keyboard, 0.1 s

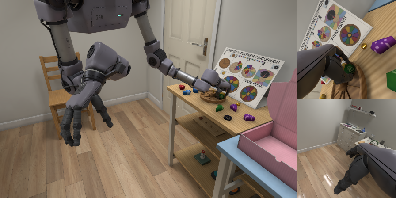R -154 312 424, 21 93 -29, -61 -10 -79, 96, tips 15 -12 123, 26 105 124, 5 106 125, -16 106 122, -40 102 103. L 447 526 1074, 10 93 36, -91 23 -34, 21, tips 14 -22 125, 23 -71 126, 5 -45 62, -12 -43 56, -28 -40 51. Base. Camera 566, -1 45 89, 100 1 0

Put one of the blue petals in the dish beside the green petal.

L> r2 w1 thumb 0 -2 0 middle 0 0 3 ring 0 1 4 little 1 1 3
